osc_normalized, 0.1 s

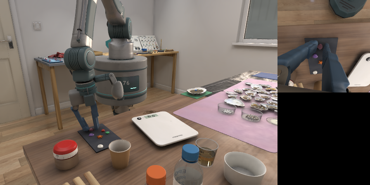R 519 -231 20, -1 11 -99, -4 99 11, 20. Base. Camera 1151 -275 346, -90 31 -31, 33 94 0

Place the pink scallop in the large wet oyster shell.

[0.002, -0.009, -0.004, 0.001, 0.002, 0.012, 0.56, 0.000, 0.000, 0.000]
